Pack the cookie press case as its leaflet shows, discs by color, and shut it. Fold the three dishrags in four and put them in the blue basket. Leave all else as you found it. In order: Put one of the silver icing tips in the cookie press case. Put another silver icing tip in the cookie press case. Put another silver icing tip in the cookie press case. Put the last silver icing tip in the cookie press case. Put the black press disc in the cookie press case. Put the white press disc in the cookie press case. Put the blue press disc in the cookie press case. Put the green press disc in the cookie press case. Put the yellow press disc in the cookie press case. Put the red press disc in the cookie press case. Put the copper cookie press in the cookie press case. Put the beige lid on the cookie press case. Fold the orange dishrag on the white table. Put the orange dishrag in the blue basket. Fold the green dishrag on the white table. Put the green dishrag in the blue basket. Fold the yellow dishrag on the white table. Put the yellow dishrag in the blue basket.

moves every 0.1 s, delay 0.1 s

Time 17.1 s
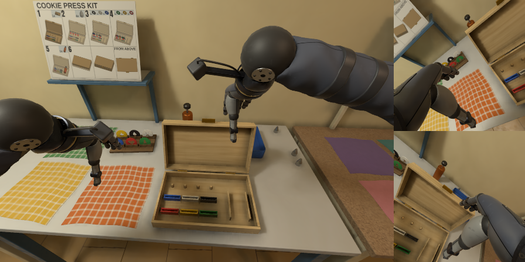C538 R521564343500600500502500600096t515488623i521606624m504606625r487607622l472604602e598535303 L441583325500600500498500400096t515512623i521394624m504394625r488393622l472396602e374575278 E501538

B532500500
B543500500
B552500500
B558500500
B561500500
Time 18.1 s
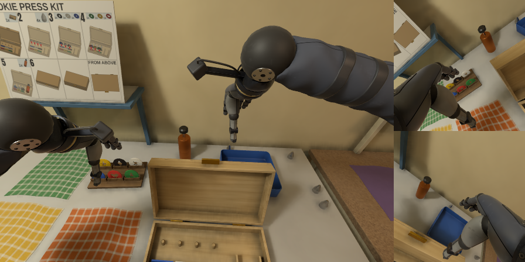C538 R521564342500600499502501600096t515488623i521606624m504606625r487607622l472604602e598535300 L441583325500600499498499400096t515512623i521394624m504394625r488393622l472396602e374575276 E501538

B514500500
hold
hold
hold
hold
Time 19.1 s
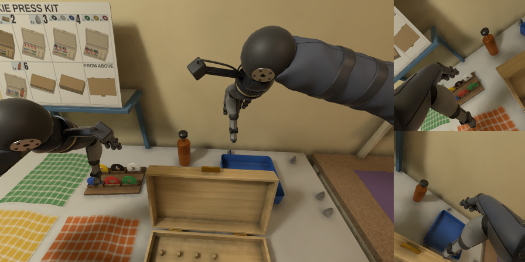C538 R521564342500600500502500600096t515488623i521606624m504606625r487607622l472604602e598535302 L441583325500600500498500400096t515512623i521394624m504394625r488393622l472396602e374575277 E501538

Ri498500500m500481499r500489501l500498501
Ri496500500m500456485r500458494l502476507
Ri495500500m502445462r502437467l506446496
Rm502459456r503450448l507439468
Ri498500500m502483469r502477457l505462455
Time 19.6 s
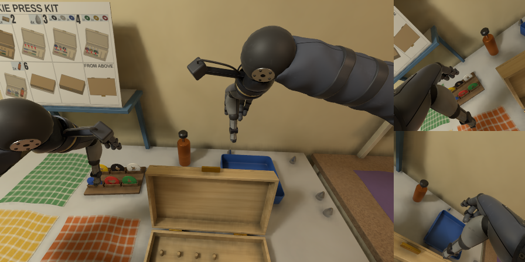C538 R521564342500600500502500600073t515488623i516605624m505548591r489543590l477549597e598535302 L441583325500600500498500400096t515512623i521394624m504394625r488393622l472396602e374575277 E501538

Rl501489465
Rm500499494l500500486
Rt500501500i500499500m500500496r500501495l500501494
R504501499t500509501i500491501m500500497
R511502499500501500500t500513501i500489501
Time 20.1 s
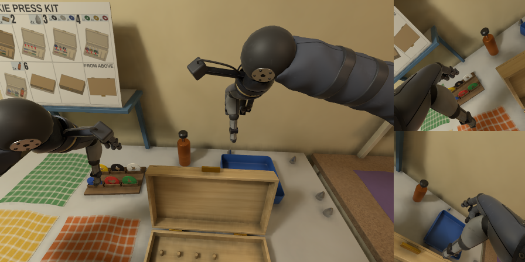C538 R521564342500600500502500600067t515491624i516602625m506544575r490540567l478539561e598536301 L441583325500600500498500400096t515512623i521394624m504394625r488393622l472396602e374575277 E501538

R519503498500502500500t500515501i500485501
R527505497500502500500t500513500i500486500
R534506496500502500500t500513500i500487500
R540507496500503500500t500503500i500498500
R544508496500504500500t500516499i500487499m500500498r500500498l501500498
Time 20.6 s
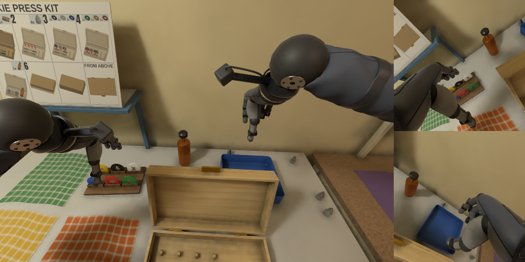C538 R537567341500600500507500600038t515511624i516582625m506544575r490540566l478539560e611540293 L441583325500600500498500400096t515512623i521394624m504394625r488393622l472396602e374575277 E501538

R544509495500504500500t500503500i500496500m500500499r500500499l501500500e531509469
R544508495500503500500t500503500i500496500r501500500
R544508495500503500500t501509499i501490499r501500500l500500499
R543509495500504500500t500501500i499500500m500500501r500500501l499500500
R543511495500504499500i499503500l500500501
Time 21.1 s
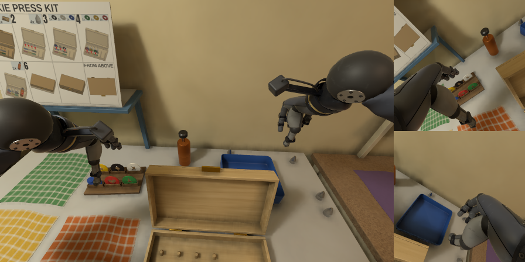C538 R562572338499600500514500599021t516521624i516571625m506544574r491540566l479539559e626546275 L441582325500600500498500400096t515512623i521394624m504394625r488393622l472396602e374575277 E501538

R543513495500504499500l500500501
R542517494499504500500
R539520493500504500500t500499500
R537523493500505500500
R535526492500506500500
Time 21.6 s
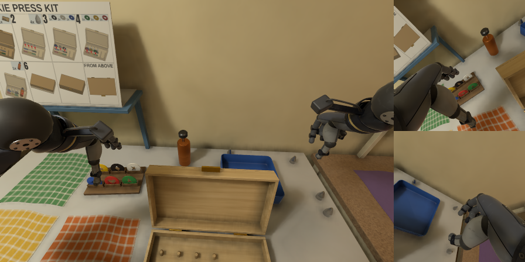C538 R584582335500600500522500598029t515517624i515577625m506544574r490540566l478539560e635552255 L441582325500600500498500400096t515512623i521394624m504394625r488393622l472396602e374575277 E501538

R534528492500506500500
R531531492500506500500
R528533492500507500500
R527535492500507499500
R526536492500507499500
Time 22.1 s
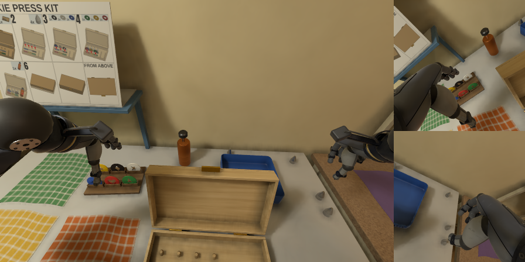C538 R601599331500600500534500594029t515517624i515577625m506544574r490540566l478539560e638555240 L441582325500600500498500400096t515512623i521394624m504394625r488393622l472396602e374575277 E501538

R524536491500508500500
R523537492501508500500
R520539493501506500500
R517541494500503500500
R513538496
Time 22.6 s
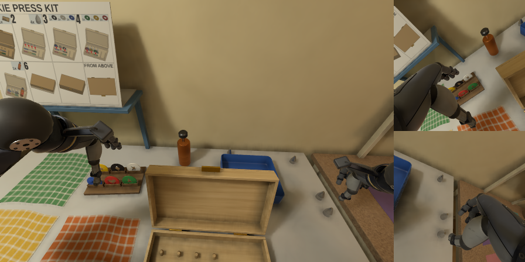C538 R613621327500600500544500590029t515517624i515577625m506544574r490540566l478539560e638555233 L441582325500600500498500400096t515512623i521394624m504394625r488393622l472396602e374575277 E501538

R507534497
R503527499
R501520500
R500512500
hold
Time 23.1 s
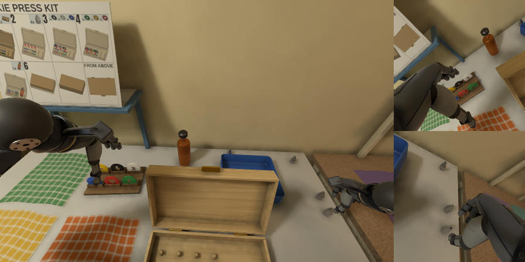C538 R615634326500600500544500590029t515517624i515577625m506544574r490540566l478539560e638557236 L441583325500600500498500400096t515512623i521394624m504394625r488393622l472396602e374575277 E501538

hold
hold
hold
R500502500
R500505500
R499507500
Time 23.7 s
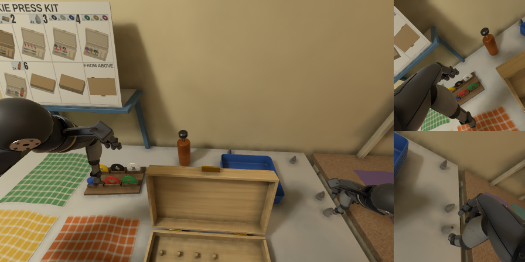C538 R615636326500600500544500590029t515517624i515577625m506544574r490540566l478539560e638557236 L441583325500600500498500400096t515512623i521394624m504394625r488393622l472396602e374575277 E501538

R499509499
R500512499
R500514499
R500514499
R500514499
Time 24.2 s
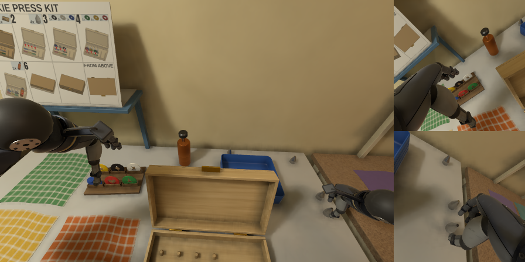C538 R615642326500600500544500590029t515517624i515577625m506544574r490540566l478539560e638559238 L441582325500600500498500400096t515512623i521394624m504394625r488393622l472396602e374575277 E501538

R500512499
R499510500
R499508500
R500506500
hold
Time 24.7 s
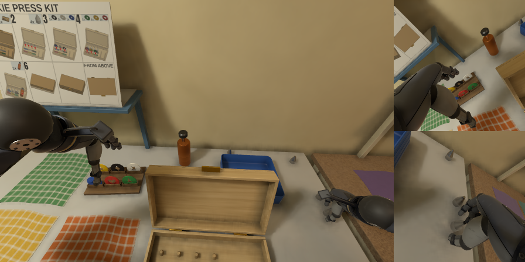C538 R615648325500600500544500590029t515517624i515577625m506544574r490540566l478539560e638560240 L441583325500600500498500400096t515512623i521394624m504394625r488393622l472396602e374575277 E501538

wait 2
Rt500505500i500496500
hold
Ri500496500
Rt500504500i500496500
Rt500504500i500496500
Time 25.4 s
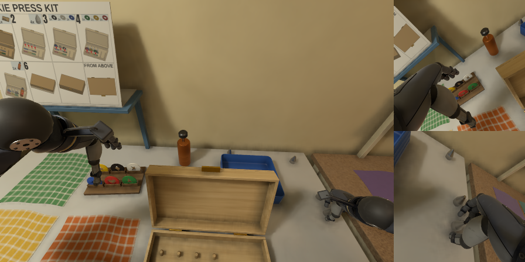C538 R615648325500600500544500590022t515521624i515574625m506544574r490540566l478539560e637560240 L441583325500600500498500400096t515512623i521394624m504394625r488393622l472396602e374575277 E501538

Ri500496500
Rt500504500i500496500
Rt500504500i500496500
Rt500504500i500496500
Rt500504500i500496500
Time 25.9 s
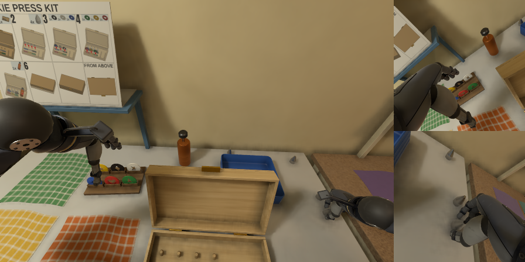C538 R615648325500600500544500590014t516527624i515568625m506544574r490540566l478539560e638560240 L441583325500600500498500400096t515512623i521394624m504394625r488393622l472396602e374575277 E501538

Rt500504500i500496500
Rt499504500i500496500
Rt500501500i500499500
Rt500506498i501493498m500500499r500500498l501500499
Rt501513496i502487496m500500497r500500497l501500497
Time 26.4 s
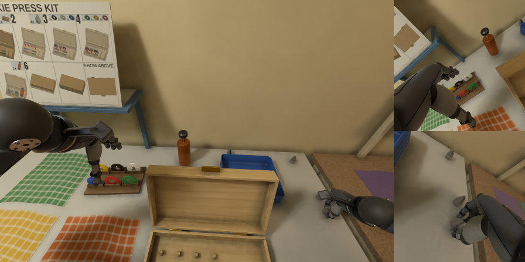C538 R615648325500600500544500590010t515530625i515566626m506544574r490540566l478539560e638560240 L441583325500600500498500400096t515512623i521394624m504394625r488393622l472396602e374575277 E501538

Rt501517494i502483494
Ri502484495m500500497r500500497l501500497
Ri502484495m500500497r500500497l501500497
Rt502516495m500500497r500500497
Rm500500497r500500497l500500498
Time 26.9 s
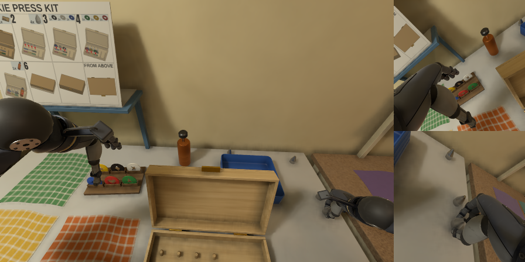C538 R615648325500600500544500590008t515531624i515564625m506544569r490540561l480539555e638560240 L441583325500600500498500400096t515512623i521394624m504394625r488393622l472396602e374575277 E501538

Rm500500497r500500497l500500498
hold
Rm500500497r500501498l500501498
hold
Rm500500497r499501498
hold
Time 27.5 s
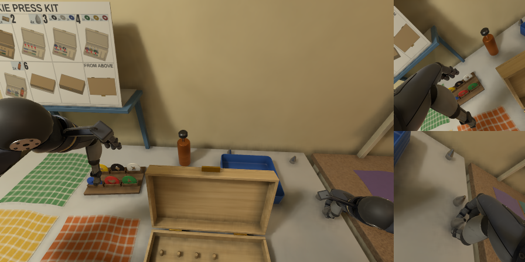C538 R615648325500600500544500590008t515531624i515564625m506544564r490541557l479540552e637560240 L441583325500600500498500400096t515512623i521394624m504394625r488393622l472396602e374575277 E501538

Rm500501498r499501499l500501499
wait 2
R500498500r500502499l500501500 L500498500
R500492500e500492500 L500492500e500492500
R500483500e500483500 L500483500e500483500
R500477499e500478499 L500477499e500478501
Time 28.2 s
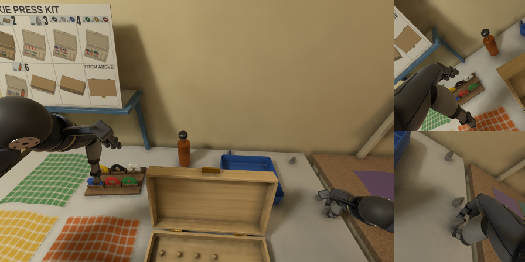C538 R615647325500600500544500590008t515531624i515564625m506545562r490543556l478542551e637560240 L441582325500600500498500400096t515512623i521394624m504394625r488393622l472396602e374575277 E501538

R500475499e500479498 L500475499e501479503
R500478500e500481499 L500478500e501481501
R500480500e500480500 L500479501e500480500
R500480500e500479501 L500480500e499479499
R500481500e500480501 L500482500e499480498
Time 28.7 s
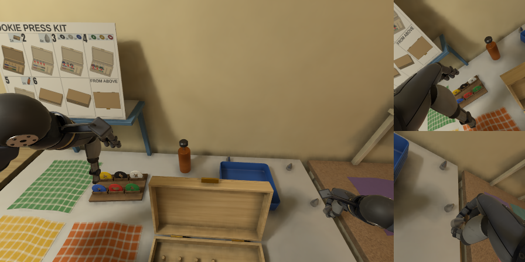C538 R615646325500600500544500590008t515531624i515564625m506545562r490543556l478542551e638560240 L441581325500600500498500400096t515512623i521394624m504394625r488393622l472396602e375574278 E501538

R500488500e500484503 L500488499e498484496
hold
hold
hold
R500498500
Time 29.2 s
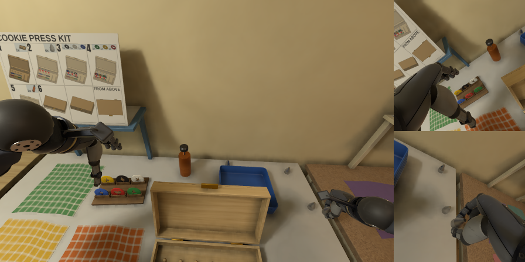C538 R615648325500600500544500590008t515531624i515564625m506545562r490543556l478542551e637560240 L441583325500600500498500400096t515512623i521394624m504394625r488393622l472396602e374575277 E501538

hold
R498499498
R495500495500497500500
R491501491500494500500
R486502487500491500500
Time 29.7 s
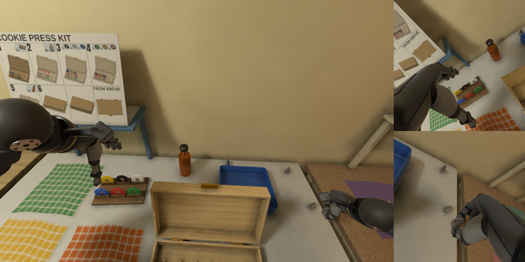C538 R613648323500600500540500592008t515531624i515564625m506545562r490543556l478542551e638560239 L441583325500600500498500400096t515512623i521394624m504394625r488393622l472396602e374575277 E501538

R481503483500489500500
R477503479500486500500
R475503478500484500500
R475503476500484500500
R474503476500484501500
